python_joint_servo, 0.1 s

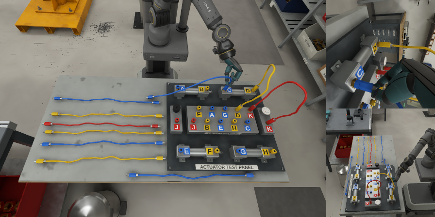R joints -24 15 18 105 -57 11 2, 497 320 926, 65 -17 -74, 26 96 1, 0, tips 11 31 104, 14 45 106, 6 38 53. Torso joints 429. Base. Camera 907 -13 1482, -44 5 -89, 0 100 5
arm.servo_j([-0.416, 0.267, 0.315, 1.828, -1.001, 0.196, 0.027])
arm.gripper.move(0.000)
arm.move_thumb(0.011, 0.031, 0.104)
arm.move_index(0.014, 0.045, 0.106)
arm.move_middle(0.006, 0.038, 0.053)
torso.move(0.429)
base.move(0.000, 0.000, 0.000)

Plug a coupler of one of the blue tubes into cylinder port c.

arm.servo_j([-0.440, 0.285, 0.281, 1.838, -1.038, 0.181, 0.066])
arm.move_thumb(0.015, 0.055, 0.094)
arm.move_index(0.019, 0.019, 0.092)
arm.move_middle(0.006, 0.037, 0.053)
